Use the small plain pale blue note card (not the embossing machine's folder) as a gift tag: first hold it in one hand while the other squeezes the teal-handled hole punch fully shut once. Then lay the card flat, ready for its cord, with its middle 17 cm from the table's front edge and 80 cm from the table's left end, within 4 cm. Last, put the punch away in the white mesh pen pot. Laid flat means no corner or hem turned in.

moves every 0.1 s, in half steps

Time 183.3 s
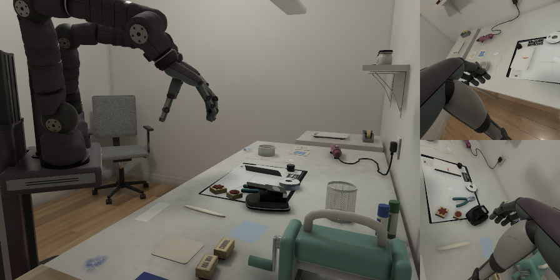C511 R483524467500600500594500533114t515476637i521609641m504609641r487610636l472611618e375449484 L477517589500600500406500467114t515524637i521391641m504391641r487390636l472389618e364460560

R498498501 L496498501
Rm500498500
Ri498500500m500476498r500488501l500497502
R497498503i496500500m501443479r501451491l498472508
Ri495500500m502433452r502429464l501433494
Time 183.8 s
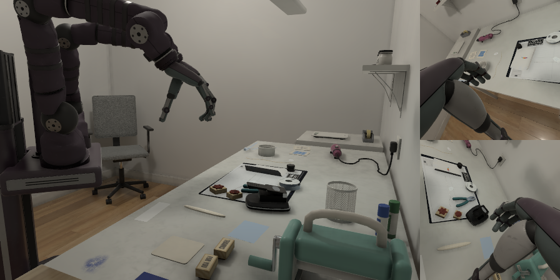C511 R483524467500600500594500533098t515476637i518609641m505567630r488577633l471594625e376449484 L477517589500600500406500467114t515524637i521391641m504391641r487390636l472389618e364460560

Ri496500500m502454446r504439438l505424460
Rm502481462r503470450l507453439
Rm501496485l504486453
Rm500499495r500499492l502502482
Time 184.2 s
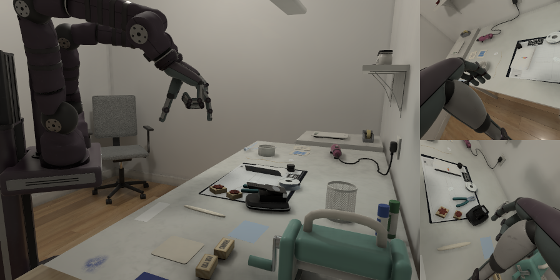C511 R483524467500600500594500533082t515475637i515609641m507535582r492531576l477531567e375449484 L477517589500600500406500467114t515524637i521391641m504391641r487390636l472389618e364460560

Rr500501494l501501494
Rm500500498 Lm500502500
Li498500500m500520499r500512501l500503502
Rr500500499 Li496500500m500553482r501549491l498528508
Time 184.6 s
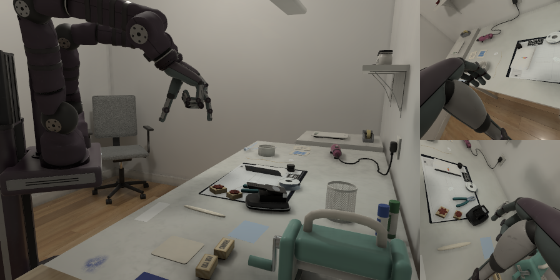C511 R483524467500600500594500533082t515475637i515609641m506535580r491532571l478531563e375449484 L477517589500600500406500467113t515524637i520391641m504403640r487397637l472391619e364460560

Li495500500m502566459r502571464l501567494
Li496500500m503550444r504561438l505576460
Lr503530450l507547439
Lr501507471l504514453
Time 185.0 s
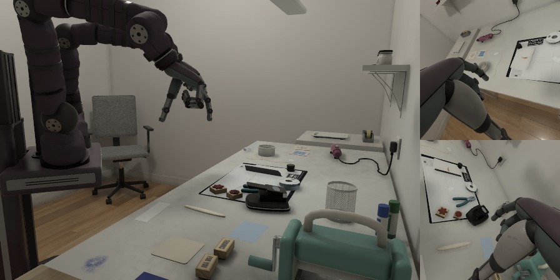C511 R483524467500600500594500533082t515475637i515609641m506535580r491532570l478531563e375449484 L477517589500600500406500467082t515525637i515391641m507464584r491468578l477471574e364460560

Lm500501494r500500490l502498482
Rt500501500i500499500 Lt500499500i500501500l501499494
R502500499500504500500t500511502i500488500 L499500498500504500500t500489502i500512500
R507506496500508500500t500513502 L503502495501510498500t500487502
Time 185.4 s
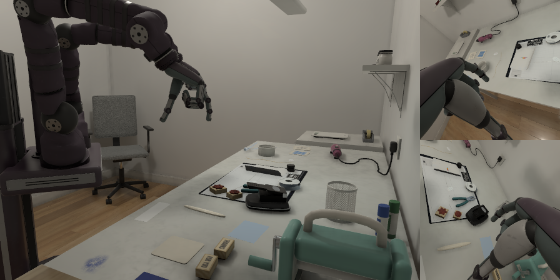C511 R484524467500600500595500532074t515480638i515602641m506535580r491532570l478531563e376449484 L477517589500600500405500468074t515520638i515398641m507465580r491468571l478469563e364460560

R518516489500518500500t500516502i500488500 L505504488503520495500t500485502i500512500
R529528484499528498500i500488500 L509506479505532495500i500512500
R538536479499538498500i500488500 L511510472505542495500i500512500
R544540478499542498500t500501498i500488500 L514512469504548493500i500510500
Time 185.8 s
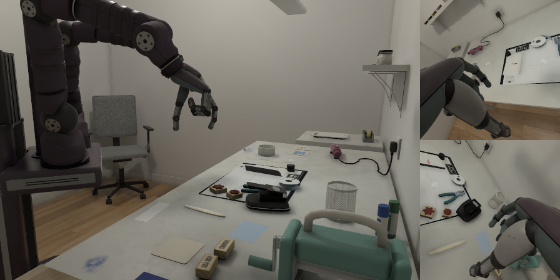C511 R489530463500600500599500514052t515494641i515587641m506535580r491532570l478531563e380449485 L480519585503600503401504489053t515507641i515413641m507465580r491468571l478469563e363457564

R547542475500546500500t500503497i500488500 L514512469504550493500t500496498
R547542475500546500500t500509499i500488500 L514512467506550492500t500498500i500505500r500500499
R546542473498546499500t500512500i500488500 L514512467506550492500t500483501i501518497m500500497r500499497l500499498
R547542475498544499500t500511500i500488500 L514512467506550492500t500497500i499500500m500500499r501500500l500499500
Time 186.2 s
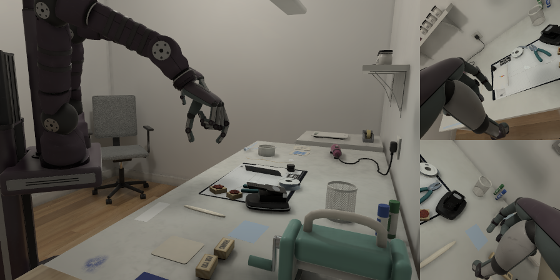C511 R498538458499600500599501485036t515503639i515572641m506535580r491532570l478531563e389450485 L483521579509599505402508521038t515498641i516426639m507465579r491467569l478468562e364453575

R547542475499544498500t500509500i500488500 L514510469504550493500t500499499i500495500m500500501r500500501
R549542476499544498500t500508500i500489500 L514510469504550493500t500504499m500500502l500500501
R549542474499546498500t500507500i500495500 L512512470506550492500i500497500m500500501
R547542475499546498500t500507500i500496500 L512512470506550492500e534500549
